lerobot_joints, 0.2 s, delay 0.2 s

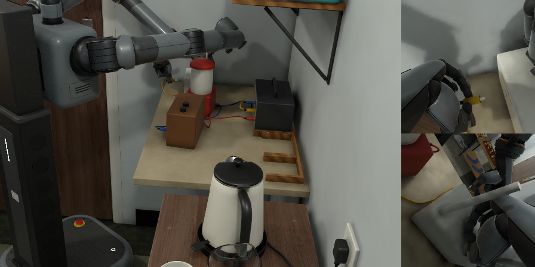R joints 85 42 -94 43 -39 85 44, 648 -123 80, 28 14 -95, -75 65 -13, 0, tips 15 39 106, 24 49 106, 6 44 69, -13 41 62. L joints 121 19 -121 85 -89 68 -29, 550 -28 38, 26 -15 -95, -51 -86 0, 0, tips 16 -33 108, 25 -54 110, 6 -46 63, -14 -43 56. Torso joints 578. Base. Camera -767 -1342 798, 67 57 -48, 67 -74 5
{"right_j1.pos": 84.9, "right_j2.pos": 42.4, "right_j3.pos": -94.2, "right_j4.pos": 43.3, "right_j5.pos": -38.7, "right_j6.pos": 84.9, "right_j7.pos": 44.3, "right_grip.pos": 0, "right_thumb_x.pos": 15.1, "right_thumb_y.pos": 39.4, "right_thumb_z.pos": 105.9, "right_index_x.pos": 24.2, "right_index_y.pos": 49.1, "right_index_z.pos": 105.7, "right_middle_x.pos": 5.6, "right_middle_y.pos": 44.1, "right_middle_z.pos": 69.0, "right_ring_x.pos": -13.3, "right_ring_y.pos": 41.4, "right_ring_z.pos": 61.7, "left_j1.pos": 120.7, "left_j2.pos": 18.7, "left_j3.pos": -120.8, "left_j4.pos": 85.3, "left_j5.pos": -89.0, "left_j6.pos": 68.1, "left_j7.pos": -28.6, "left_grip.pos": 0, "left_thumb_x.pos": 15.6, "left_thumb_y.pos": -33.3, "left_thumb_z.pos": 107.8, "left_index_x.pos": 24.5, "left_index_y.pos": -54.1, "left_index_z.pos": 109.7, "left_middle_x.pos": 5.6, "left_middle_y.pos": -45.6, "left_middle_z.pos": 62.8, "left_ring_x.pos": -13.6, "left_ring_y.pos": -43.2, "left_ring_z.pos": 56.5, "t1.pos": 577.8, "forward.pos": 0.0, "left.pos": 0.0, "turn_left.pos": 0.0}

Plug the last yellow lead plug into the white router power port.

{"right_j1.pos": 83.5, "right_j2.pos": 41.1, "right_j3.pos": -94.9, "right_j4.pos": 41.6, "right_j5.pos": -39.5, "right_j6.pos": 83.6, "right_j7.pos": 42.7, "right_grip.pos": 0, "right_thumb_x.pos": 16.1, "right_thumb_y.pos": 40.7, "right_thumb_z.pos": 106.2, "right_index_x.pos": 24.2, "right_index_y.pos": 52.6, "right_index_z.pos": 107.9, "right_middle_x.pos": 5.6, "right_middle_y.pos": 44.1, "right_middle_z.pos": 68.9, "right_ring_x.pos": -13.2, "right_ring_y.pos": 41.2, "right_ring_z.pos": 62.2, "left_j1.pos": 120.3, "left_j2.pos": 18.2, "left_j3.pos": -120.8, "left_j4.pos": 84.1, "left_j5.pos": -89.1, "left_j6.pos": 67.9, "left_j7.pos": -29.5, "left_grip.pos": 0, "left_thumb_x.pos": 16.6, "left_thumb_y.pos": -42.3, "left_thumb_z.pos": 104.8, "left_index_x.pos": 23.6, "left_index_y.pos": -43.2, "left_index_z.pos": 101.9, "left_middle_x.pos": 5.6, "left_middle_y.pos": -45.6, "left_middle_z.pos": 62.7, "left_ring_x.pos": -13.6, "left_ring_y.pos": -43.2, "left_ring_z.pos": 56.6, "t1.pos": 576.6, "forward.pos": 0.0, "left.pos": 0.0, "turn_left.pos": 0.0}
